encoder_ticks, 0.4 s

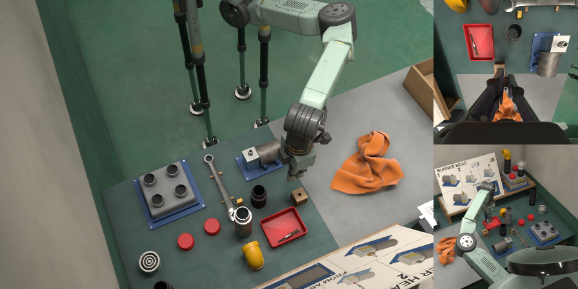R joints -32 110 86 77 71 97 -138, 799 -88 162, 1 0 -100, -100 -2 -1, 7. Torso joints 586. Camera 1213 -384 1184, -49 12 -87, 35 93 -7
1681,3299,3030,2929,2861,3154,473,7,586

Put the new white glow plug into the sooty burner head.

1648,3333,2964,3094,2805,3165,360,0,586
